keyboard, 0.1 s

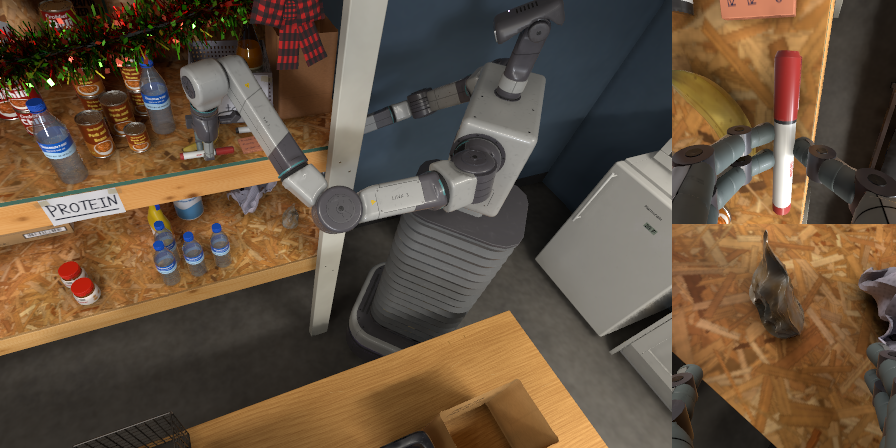R -8 1163 1161, -42 83 -37, -87 -26 41, 126, tips 0 -75 146, 12 74 147, -12 74 147. L -269 681 793, -17 96 20, 36 25 -90, 12, tips 0 15 145, 12 -15 146, -12 -14 145. Camera 1937, 7 76 64, 100 -10 0

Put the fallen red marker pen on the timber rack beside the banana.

L> f1 w1 k1 x12
